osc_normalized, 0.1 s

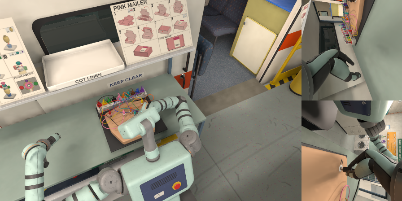R 400 52 80, 45 41 -79, -66 75 2, 2, tips 9 29 104, 13 49 106, 6 38 52. L 475 428 179, 62 28 -73, -41 91 0, 16, tips 13 -19 105, 13 -59 105, 5 -36 62. Base. Camera -221 177 1096, 58 -27 -76, -44 -90 -2

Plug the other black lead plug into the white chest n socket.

[0.000, 0.000, 0.000, 0.000, 0.000, 0.000, 1.00, 0.005, 0.011, -0.007, 0.006, -0.016, -0.005, 0.000, 0.000, 0.000, 0.000, 0.000, 0.000, 0.000, 0.000, 0.000, 0.59, 0.000, 0.000, 0.000, 0.000, 0.000, 0.000, 0.000, 0.000, 0.000, 0.000, 0.000, 0.000]
